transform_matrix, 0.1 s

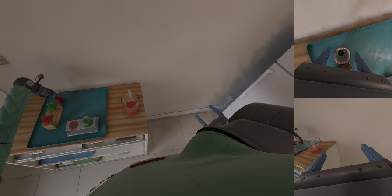R 308 -495 175, 99 15 -7, 16 -99 6, 110. L 909 378 101, 29 -30 -91, -71 -70 0, 72. Base. Camera 123 -27 825, 53 -24 -81, -41 -91 0
right matrix: 0.062 0.155 0.986 0.308 0.071 -0.986 0.151 -0.495 0.996 0.061 -0.072 0.175; gripper: 0.110
left matrix: 0.640 -0.710 0.293 0.909 -0.643 -0.704 -0.301 0.378 0.420 0.004 -0.908 0.101; gripper: 0.072
base: 0.000 0.000 0.000

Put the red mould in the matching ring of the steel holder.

right matrix: 0.061 0.155 0.986 0.308 0.070 -0.986 0.151 -0.495 0.996 0.060 -0.071 0.175
left matrix: 0.642 -0.708 0.296 0.910 -0.641 -0.707 -0.300 0.378 0.421 0.003 -0.907 0.079
